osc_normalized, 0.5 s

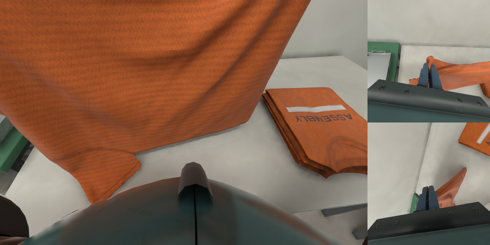R 459 -202 1295, 55 32 -77, -52 -58 -62, 4. L 361 335 1286, 78 -7 -62, -10 -100 0, 5. Base. Head 3 50. Camera 106 4 1248, 64 3 -77, 5 -100 0

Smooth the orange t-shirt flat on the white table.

[0.001, -0.003, 0.285, 0.000, 0.000, 0.000, 0.98, 0.005, -0.001, 0.282, 0.000, 0.000, 0.000, 0.87, 0.000, 0.000, 0.000, 0.000, 0.000]
